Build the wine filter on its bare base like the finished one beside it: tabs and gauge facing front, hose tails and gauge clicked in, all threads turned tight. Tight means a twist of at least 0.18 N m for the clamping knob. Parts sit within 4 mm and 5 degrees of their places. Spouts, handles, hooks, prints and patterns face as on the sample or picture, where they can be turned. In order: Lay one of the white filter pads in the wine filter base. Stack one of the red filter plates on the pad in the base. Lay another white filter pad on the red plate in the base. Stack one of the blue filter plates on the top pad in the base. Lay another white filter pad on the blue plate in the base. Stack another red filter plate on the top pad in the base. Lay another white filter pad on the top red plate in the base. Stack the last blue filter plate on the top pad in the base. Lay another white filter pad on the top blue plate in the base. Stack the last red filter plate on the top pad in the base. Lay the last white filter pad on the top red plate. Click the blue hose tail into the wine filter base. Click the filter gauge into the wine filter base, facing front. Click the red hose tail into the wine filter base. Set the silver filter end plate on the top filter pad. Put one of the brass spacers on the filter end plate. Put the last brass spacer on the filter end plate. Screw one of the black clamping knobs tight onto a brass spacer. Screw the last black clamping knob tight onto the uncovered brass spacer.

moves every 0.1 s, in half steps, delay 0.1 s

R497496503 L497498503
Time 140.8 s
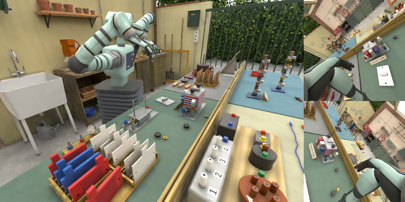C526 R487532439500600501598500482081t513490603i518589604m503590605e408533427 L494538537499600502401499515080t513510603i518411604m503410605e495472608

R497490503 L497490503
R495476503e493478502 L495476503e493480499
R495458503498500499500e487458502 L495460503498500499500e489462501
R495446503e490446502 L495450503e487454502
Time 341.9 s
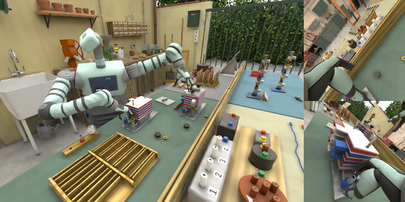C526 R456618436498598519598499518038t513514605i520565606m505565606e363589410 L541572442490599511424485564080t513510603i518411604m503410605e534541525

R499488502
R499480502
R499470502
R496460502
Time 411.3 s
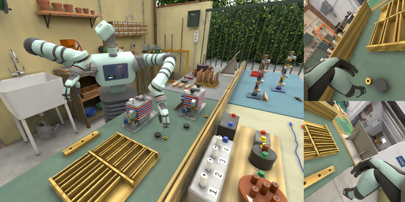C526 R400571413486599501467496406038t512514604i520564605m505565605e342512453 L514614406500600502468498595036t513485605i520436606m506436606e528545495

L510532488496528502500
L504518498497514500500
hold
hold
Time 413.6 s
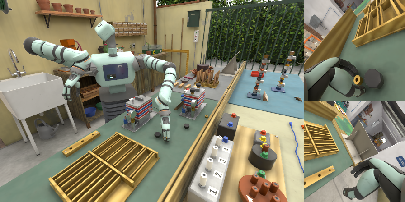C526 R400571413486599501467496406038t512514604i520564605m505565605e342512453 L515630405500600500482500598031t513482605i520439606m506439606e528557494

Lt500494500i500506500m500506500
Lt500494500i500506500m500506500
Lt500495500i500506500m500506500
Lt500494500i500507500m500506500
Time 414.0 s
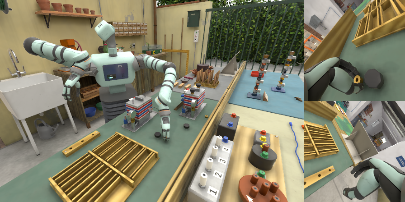C526 R400571413486599501467496406038t512514604i520564605m505565605e342512453 L515630405500600500482500598019t513476605i520445606m506445606e528557494

Lt500499499i500507499m500501499
Lt500497499i500504499m500502499
L499498502t500491497m499505498
Lt501484495i499505498m499507497
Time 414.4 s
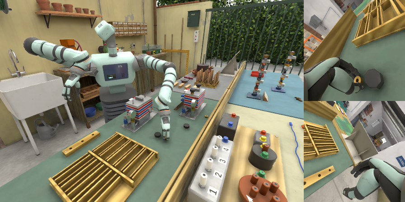C526 R400571413486599501467496406038t512514604i520564605m505565605e342512453 L515630405500600500482500598016t513477605i520450606m506447605e528557494

Lt501485496
hold
Li499506498
Lt501486496
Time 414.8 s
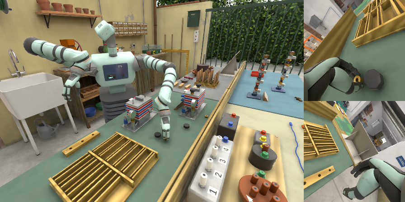C526 R400571413486599501467496406038t512514604i520564605m505565605e342512453 L515630405500600500482500598013t513474605i520449606m505447605e528557494

Lm500507498
hold
L500494503t501485495i498507497
L500480503m500508497
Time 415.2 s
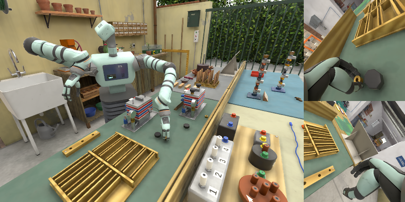C526 R400571413486599501467496406038t512514604i520564605m505565605e342512453 L515630405500600500482500598013t513474605i521449606m505447606e528557494

L495460506
L480434517499498502500
L466416531499496502500t501484495
L447414544497496500500t501483495i499508498m500509496
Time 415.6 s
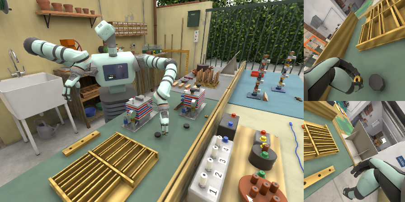C526 R400571413485599501467496406038t512514604i520564605m505565605e342512453 L511618408500600499480501598013t513474604i520449605m505447606e531547497

L436422554498496499500t501483494
L433428558500496500500
L428430560i498509497
L427434562
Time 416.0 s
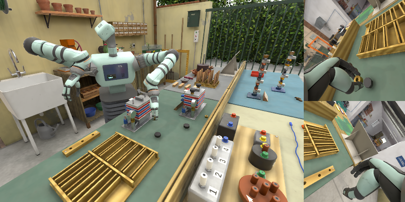C526 R400571413485599501467496406038t512514604i520564605m505565605e342512453 L496602420500600498477502597013t513474604i521449606m505447606e532534502

L427436562
L426438563502502501500
L425440565503504500500
L425446565504504501500
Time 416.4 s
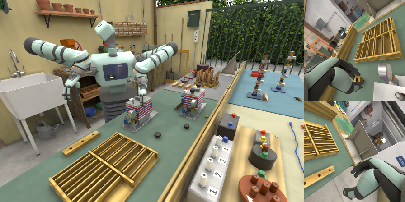C526 R400571413485599501467496406038t512514604i520564605m505565605e342512453 L481589433500600498479502598013t513474604i520449606m505447606e530523504

L429456563504504501500
L447482547503504500500
L468504528
L487508512
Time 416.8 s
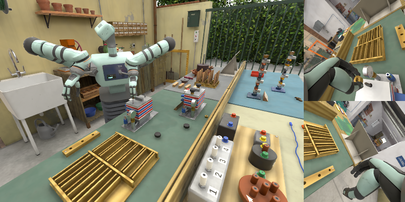C526 R400571413486599501467496406038t512514604i520564605m505565605e342512453 L469584443500600499481501598013t513474604i520449606m505447606e527518504

L498502506
hold
hold
L500500503
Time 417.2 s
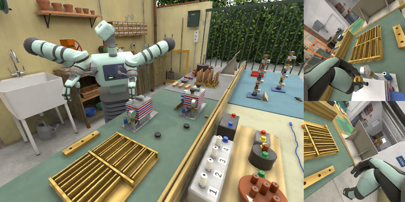C526 R400571413486599501467496406038t512514604i520564605m505565605e342512453 L469585443500600500481500598013t513474604i520449606m505447606e526518503

L500504503
L500506503
L500508503
L500508503
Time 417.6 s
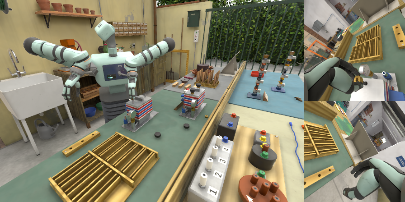C526 R400571413486599501467496406038t512514604i520564605m505565605e342512453 L469587444500600500481500598013t513474604i520449606m505447606e526519503

L500506503
hold
hold
hold
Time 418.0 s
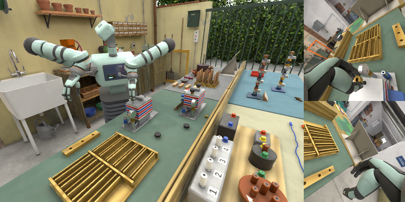C526 R400571413486599501467496406038t512514604i520564605m505565605e342512453 L469588444500600500481500598013t513474604i520449606m505447606e526520502

L500510503
L500520503
L500522503
L500518503
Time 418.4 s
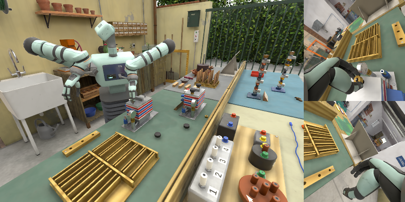C526 R400571413486599501467496406038t512514604i520564605m505565605e342512453 L469591444500600500481500598013t513474604i520449606m505447606e526521502

L500508503t503483495
hold
hold
Lt501491497i499505498m500505498
